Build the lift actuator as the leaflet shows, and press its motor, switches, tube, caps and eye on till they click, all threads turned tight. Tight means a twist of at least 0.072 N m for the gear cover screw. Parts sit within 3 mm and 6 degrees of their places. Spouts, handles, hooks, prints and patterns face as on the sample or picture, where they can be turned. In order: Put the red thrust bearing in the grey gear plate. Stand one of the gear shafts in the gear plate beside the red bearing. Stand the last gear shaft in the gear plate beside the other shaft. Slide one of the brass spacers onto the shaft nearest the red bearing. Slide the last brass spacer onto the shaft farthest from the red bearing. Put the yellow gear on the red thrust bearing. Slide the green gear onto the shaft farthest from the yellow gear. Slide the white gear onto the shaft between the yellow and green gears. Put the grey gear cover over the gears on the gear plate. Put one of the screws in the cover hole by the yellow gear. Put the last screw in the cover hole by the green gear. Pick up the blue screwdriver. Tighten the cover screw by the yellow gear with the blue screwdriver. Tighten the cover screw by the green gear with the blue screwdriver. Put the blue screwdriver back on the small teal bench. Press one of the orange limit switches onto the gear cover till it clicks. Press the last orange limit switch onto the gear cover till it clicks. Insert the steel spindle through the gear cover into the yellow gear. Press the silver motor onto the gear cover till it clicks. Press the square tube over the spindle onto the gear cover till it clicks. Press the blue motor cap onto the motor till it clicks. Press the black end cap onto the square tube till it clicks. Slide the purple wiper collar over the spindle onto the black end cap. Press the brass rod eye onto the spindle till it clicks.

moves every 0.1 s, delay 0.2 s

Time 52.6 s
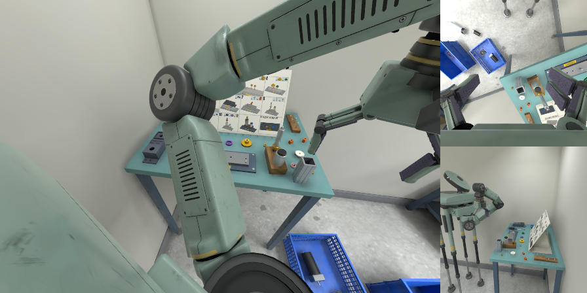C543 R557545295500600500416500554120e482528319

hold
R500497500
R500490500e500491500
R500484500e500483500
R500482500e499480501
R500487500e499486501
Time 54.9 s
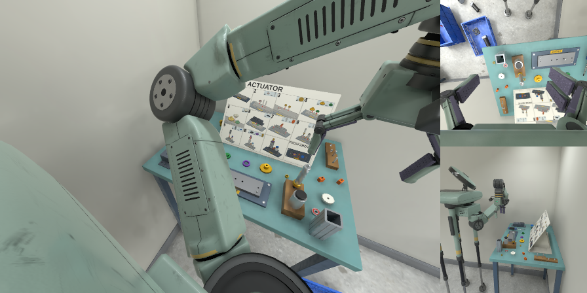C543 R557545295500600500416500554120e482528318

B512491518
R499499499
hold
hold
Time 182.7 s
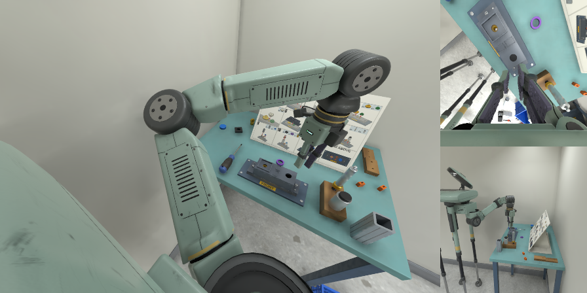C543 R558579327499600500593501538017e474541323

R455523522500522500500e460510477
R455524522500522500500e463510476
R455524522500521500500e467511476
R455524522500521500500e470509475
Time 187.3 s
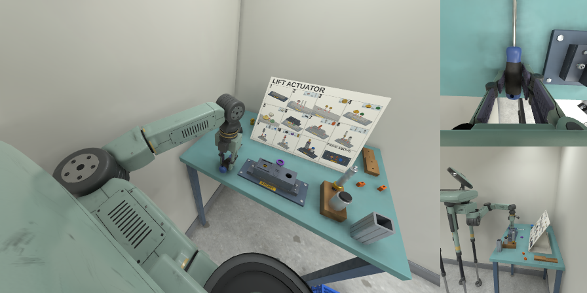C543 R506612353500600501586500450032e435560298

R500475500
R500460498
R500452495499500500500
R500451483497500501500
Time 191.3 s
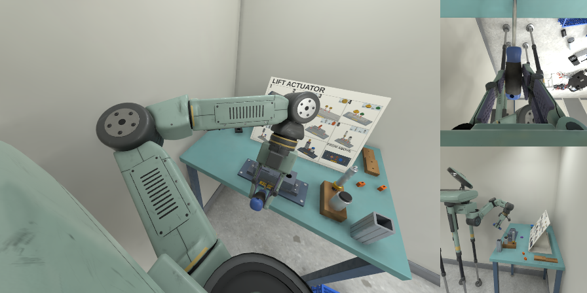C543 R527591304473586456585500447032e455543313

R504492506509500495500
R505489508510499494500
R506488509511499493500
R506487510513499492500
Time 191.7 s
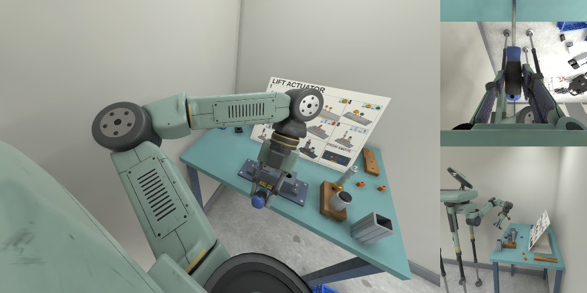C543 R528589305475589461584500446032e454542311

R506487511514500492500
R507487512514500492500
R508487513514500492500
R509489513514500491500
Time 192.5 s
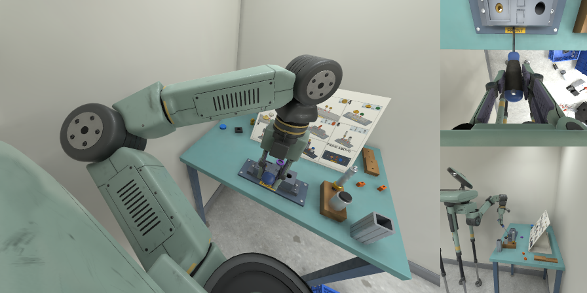C543 R533579313495600494585501447032e449539304

R509497513512500492500
R508498512511501493500
R507499510509501494500
R505501508507500495500
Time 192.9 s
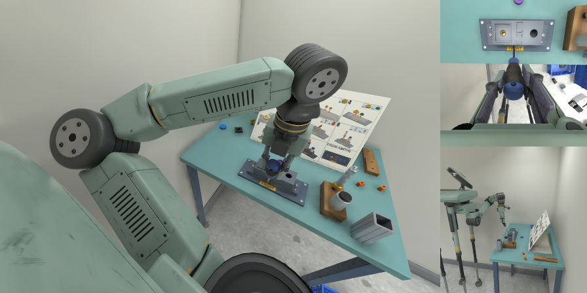C543 R536576318506599510585501447032e446540302

R504502506505500496500
R503503504
R502503503502500499500
hold
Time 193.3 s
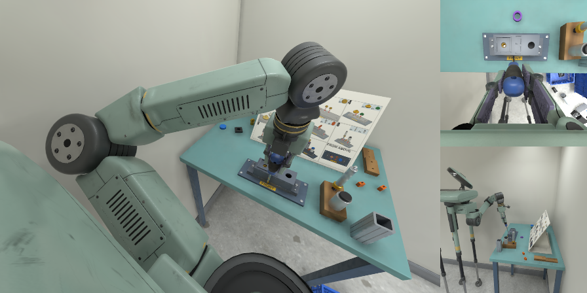C543 R538574321512597519585500447031e445541301

hold
hold
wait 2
R499497499500495500500
R497490500497487501500e504488497
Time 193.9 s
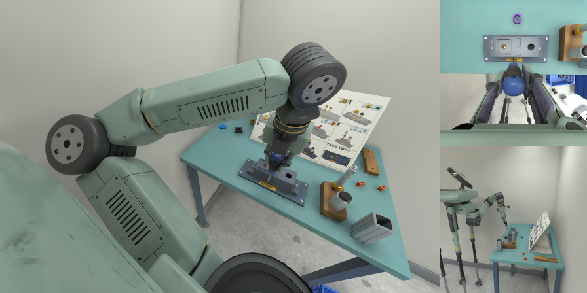C543 R538574321512597520585500447031e444541301

R496484508492473502500e516489510
R496482519488460503500e524490519
R491485524489453502500e518495515
R485487523492450500500e507499507
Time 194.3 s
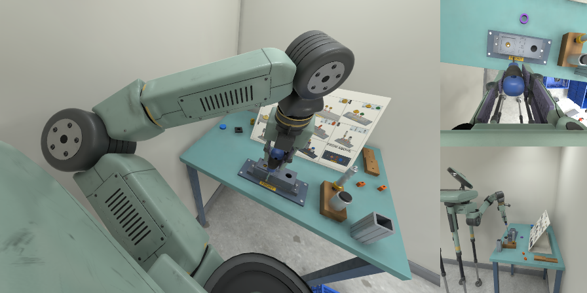C543 R537570322507598517594499465031e447538302

R479489521495449498500e498503500
R479491523495449498500e497500497
R485494523496450499500e500498498
R494495522498451499500e504497502
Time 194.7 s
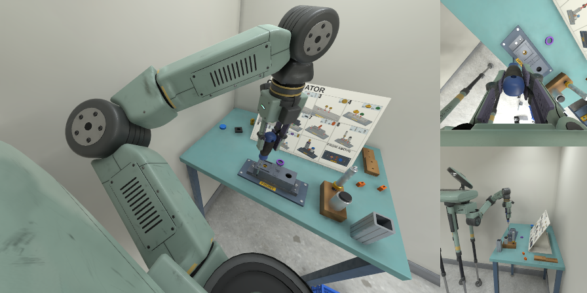C543 R531565332500600505594498534031e451538305

R503498521499453499500e509496506
R509501519500459500500e512498510
R511505516500474500500e512501511
R510507513501489500500e509502509
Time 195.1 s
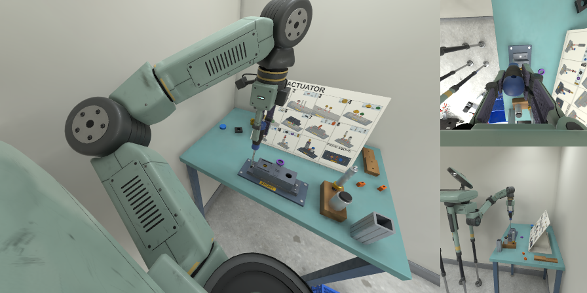C543 R528563341500600500550500587031e452536306

R506505508
hold
hold
R500500500500500500500
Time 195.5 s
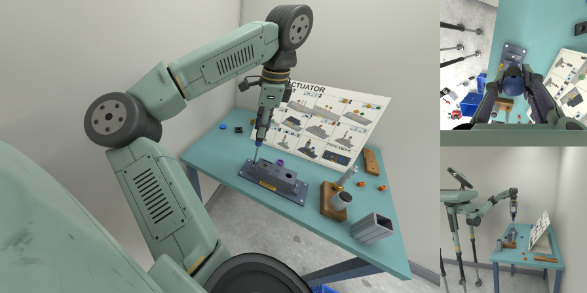C543 R532565347500600500527500596031e456537310

R500500500
hold
hold
hold
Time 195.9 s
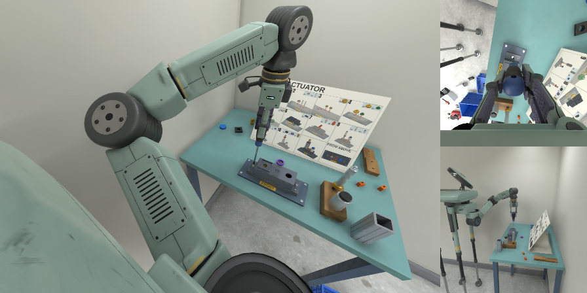C543 R532565347500600500527500596031e456537310

hold
R500502499
R499503499
R499504499
R500504500
R500504500499500500500
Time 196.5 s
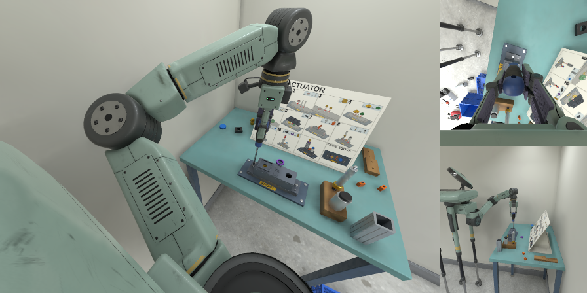C543 R532566346500600501527500596031e456537310

R500503500
hold
hold
R500501499500505500500
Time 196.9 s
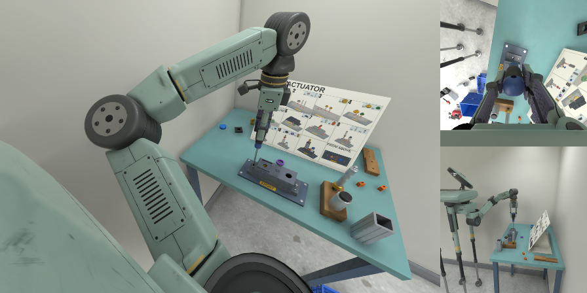C543 R532567346500600500527500596031e456538310

R500502499500512500500
R501502499500529500500
R501502500500545500500e501507505
R501502500499554500500e499498498
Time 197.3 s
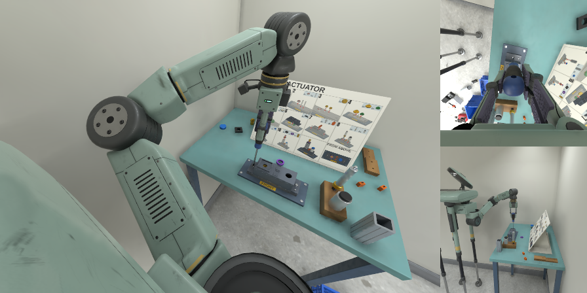C543 R532567346500600500539500592031e456539310

R500502499499556499500e498499498
R500502499499556499500e498502500
R500502499499556500500e499502500
R500502499499557500500e500504502
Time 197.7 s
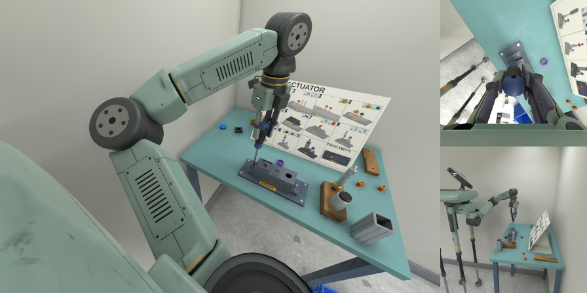C543 R532567346500600501591500540031e456540311

R500502499499556500500e499502500
R500502499499557500500e500503502
R500502499499557500500e499502500
R499502499499557500500e499498498
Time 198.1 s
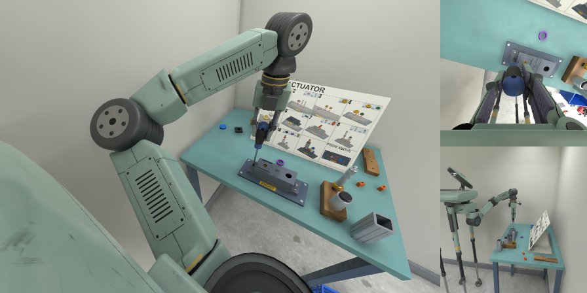C543 R532567346500600501593501463031e456540311

R499502499498556500500e498501499
R499502499498556500500e500502501
R499502499499557501500e500501501
R499502500499557501500e500503502
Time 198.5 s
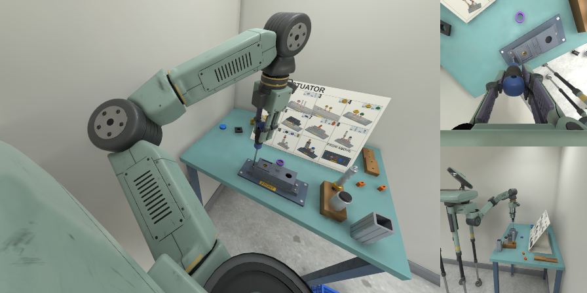C543 R532567346500600501538501407031e455540311

R499502500499555501500e501501501
R499502500499557501500e501497499
R499502500499557501500e500500500
R499502501499556501500e500500500
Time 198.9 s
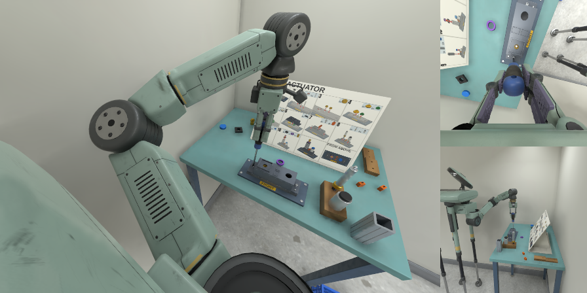C543 R532567346501600501459501409031e455541311

R499502501499556501500e501502502
R499502501499556501500e501500501
R500502500500557501500e501500501
R500502500500556501500e501503502
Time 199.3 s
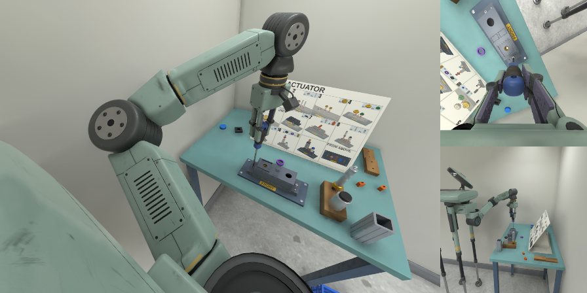C543 R531568346501600500406501465031e455541311

R500502501500552501500e500500500
R500502501499534500500e499496497
R500502500499513500500
R500502500500503500500
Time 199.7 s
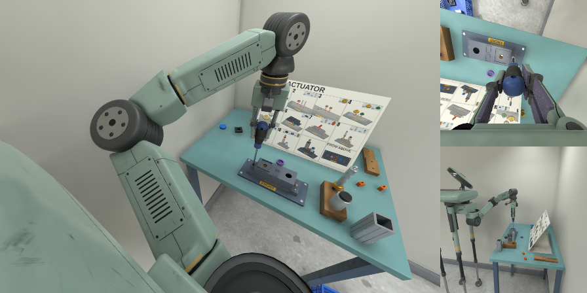C543 R531567346500600500408500539031e455541311

hold
hold
R500499500500494500500
R500496500500486500500
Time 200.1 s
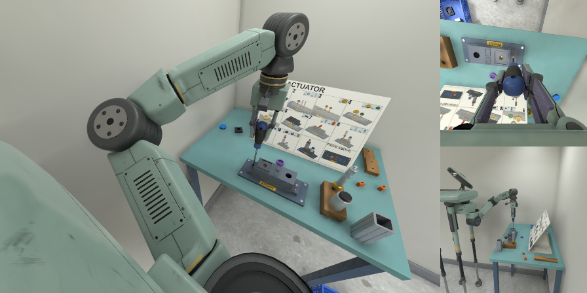C543 R531568346500600500410500544031e455540311

R500495499500469500500e500489493
R500497499500454500500e500490494
R499499499500446500500e500497498
R499500499500445500500e500499499
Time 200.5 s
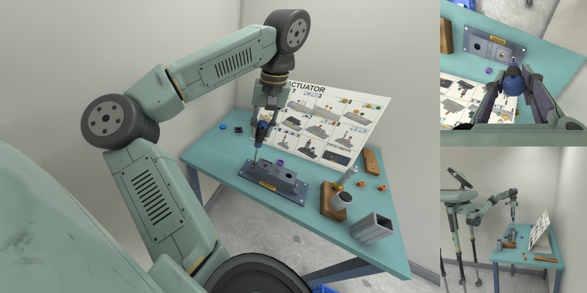C543 R531566346500600500401500514031e455537309

R500500499500446500500e500500500
R501499499500446500500e501499500
R501500500500445500500e501500501
R501500500500444500500e501500501
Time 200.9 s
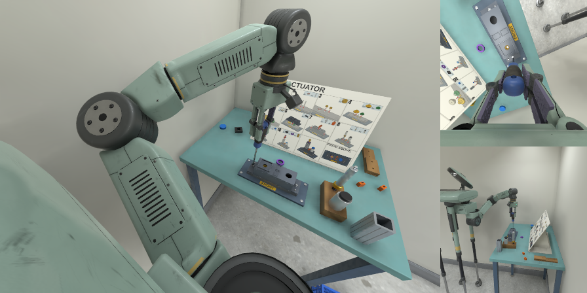C543 R531566346500600500420500440031e455536308

R500500500500443500500e500499500
R500500500500444500500e500500500
R501500500500445500500e500502501
R501500500500444500500e500500500
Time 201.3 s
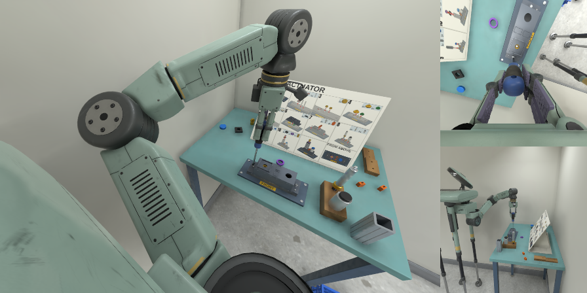C543 R531566346500600500488500401031e455536308

R501499500500445500500e500501501
R500499500500445500500e500500500
R500500500500444500500e500500500
R500500501500443500500e500499499
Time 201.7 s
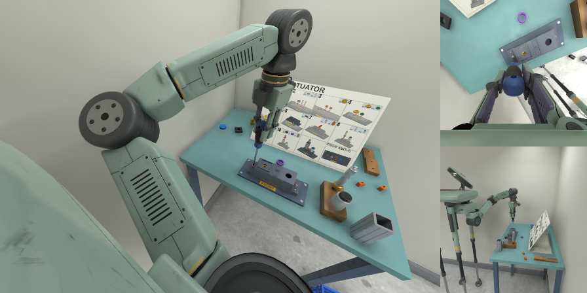C543 R532566346500600500554500416031e455536309

R501500501500444500500e500500500
R501500501500445500500e500501501
R500500500500445500500e500499500
R500500500500444500500e500501500
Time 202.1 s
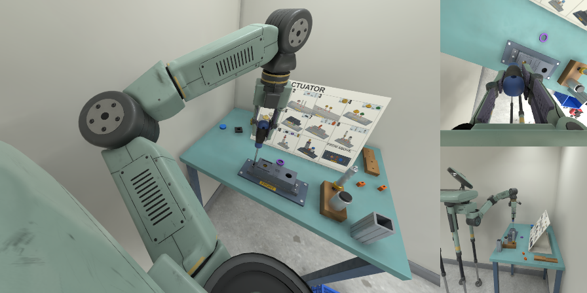C543 R532566346500600500599500489031e456536308

R499500501500445500500e500500500
R500500501500444500500e500500500
R499499501500444500500e500499500
R500500500500447500500e500499499
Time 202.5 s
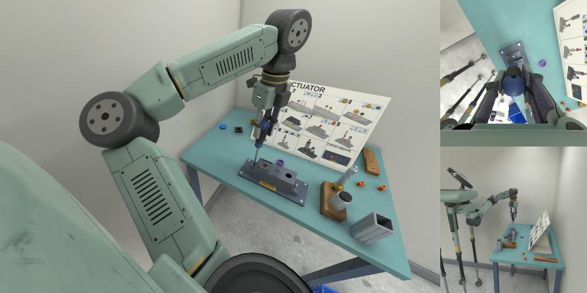C543 R532566346500600500577500563031e455536309

R500501500500467500500
R500503500
R500502500500498500500
hold
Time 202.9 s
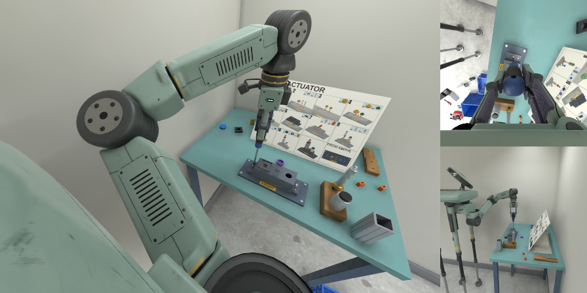C543 R532567346500600500528500596031e455535308

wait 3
R500501500
R499501499
hold
hold
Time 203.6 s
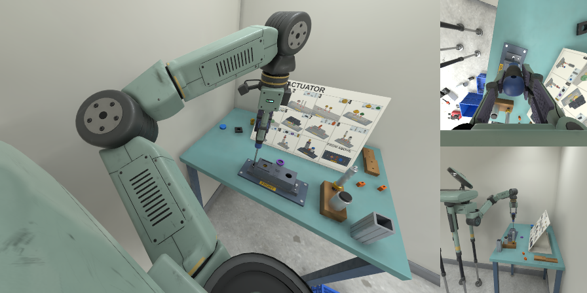C543 R532567346500600500527500596031e455535308

hold
R501502500499505500500
R501503501499512500500
R501503501499529500500e503517513
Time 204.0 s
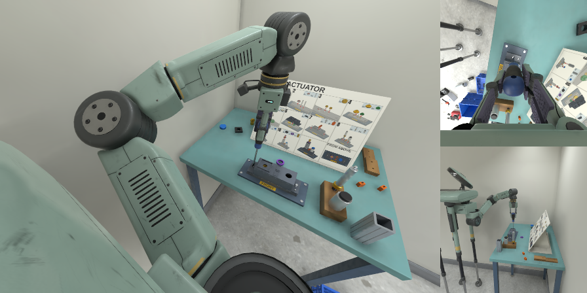C543 R532567346500600501528499596031e455535307

R501503500499545500500e501516511
R501503500499554500500e501511507
R501503499499555499500e499503501
R500503499499556499500e499504501
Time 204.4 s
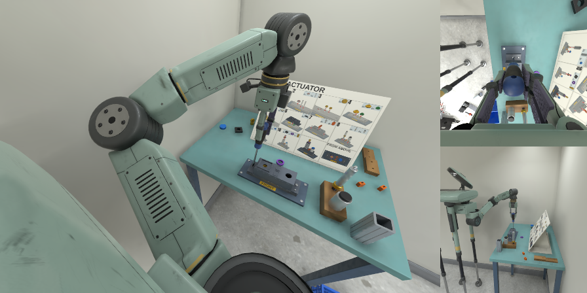C543 R532568346499600500562500579031e456540311

R500503499499557499500e499503501
R500503499499556500500e500502501
R500503499498555500500e499501500
R499503499498556500500e499500499
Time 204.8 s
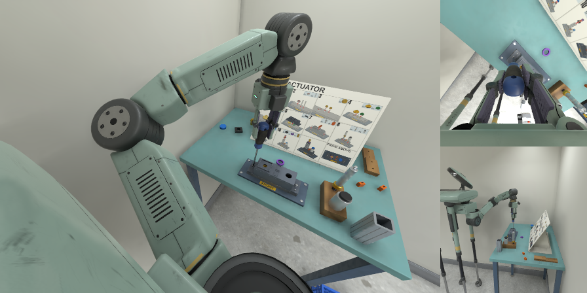C543 R532568346500600501599500510031e456540312

R499503500498556499500e499500499
R499503500499557500500e500504502
R500503500499556500500e500502501
R500503500499557500500e500503502
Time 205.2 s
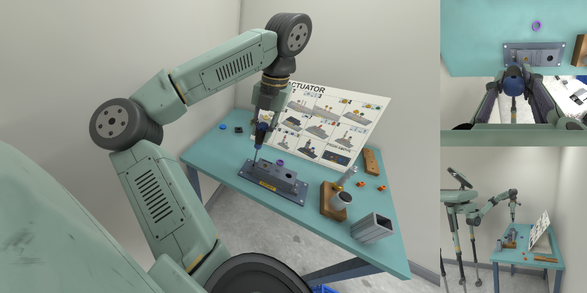C543 R532568346500600501577500437031e455540311

R499503500498556500500e499503501
R499503500499557500500e499499498
R499503500499557500500e499501499
R499503500499555500500e500502501
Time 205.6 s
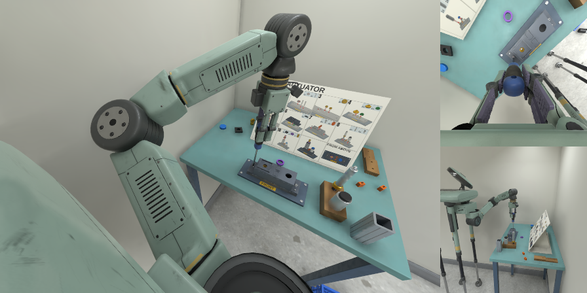C543 R532568346500600501508501400031e455541311

R499503500498556500500e500501501
R499503500498557500500e501503503
R500503500499556500500e502501502
R500503501499557501500e501498499
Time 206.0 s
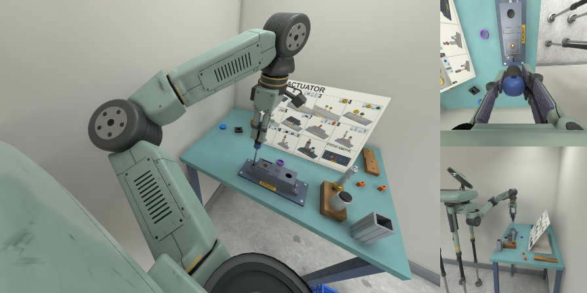C543 R531568346500600501434501425031e455540311

R500503501499556501500e501500501
R500503501499555500500e501500501
R500503501499552500500e501505504
R500503500499535500500
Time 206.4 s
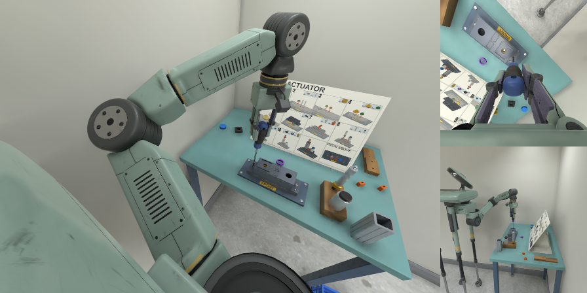C543 R531568346500600501400500495031e455540311

hold
R500503500499503500500
hold
hold
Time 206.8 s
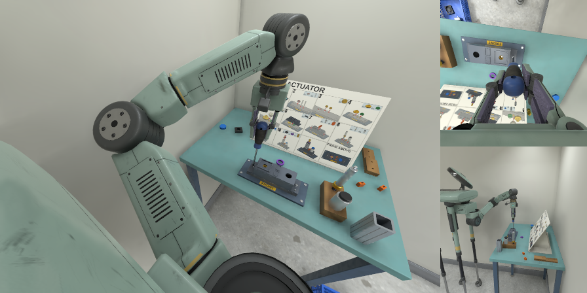C543 R531568346500600501410500543031e455542312

R500500500499494500500
R500497500499486500500
R499496500499469500500
R499496499499454500500
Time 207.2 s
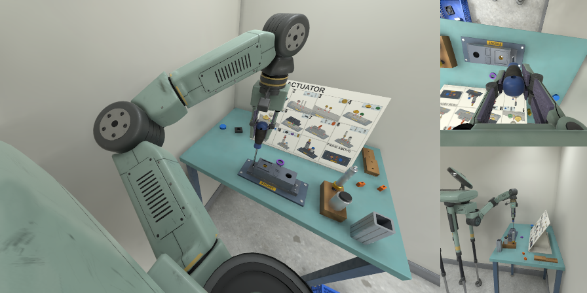C543 R531568346500600500409500541031e455542312

R500498499500446500500e499487491
R500499499500445501500e500496497
R500500500500445501500e500502501
R501500500500444500500e500501501
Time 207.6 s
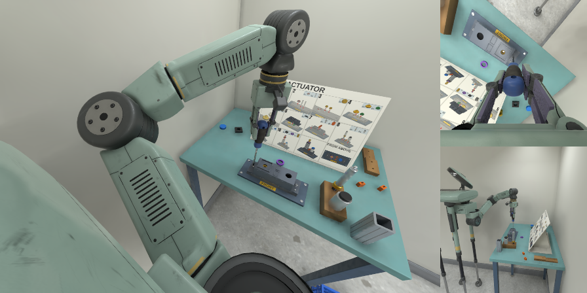C543 R531566346500600499401500485031e455536308

R501500499500445500500e500501501
R500500499500444500500e500500500
R500500500500445501500e500499499
R501500500500445501500e501500501
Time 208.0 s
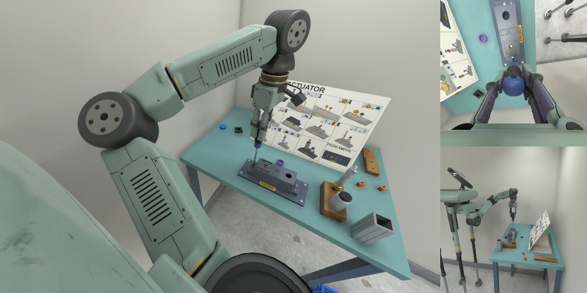C543 R531567346500600499442500419031e455536308

R501500500500445500500e500500500
R501500500501444500500e500500500
R500500500500445500500e500502501
R501500500500445500500e501501501
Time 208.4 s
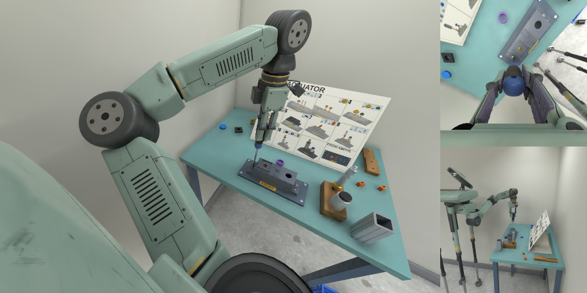C543 R532567346500600499517499402031e455536308

R500500500500445500500e501500501
R500499500500444501500e501498500
R500500501500444501500e501499501
R501500501500444500500e501501501
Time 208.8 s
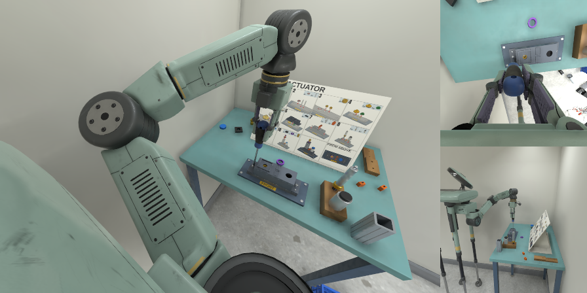C543 R532567346500600500582500443031e455536308

R500500501500445500500e500500500
R500500500500444500500e500501501
R500500501500444500500e500499500
R500500501500445500500e500500500
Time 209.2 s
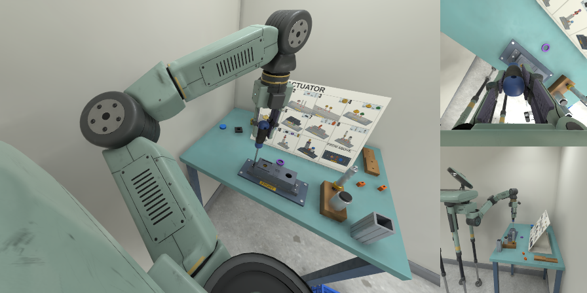C543 R532567346500600500598500519031e456536309

R499499500500445501500e500499499
R499500500500447501500e500499499
R500501500500466500500
R500503500
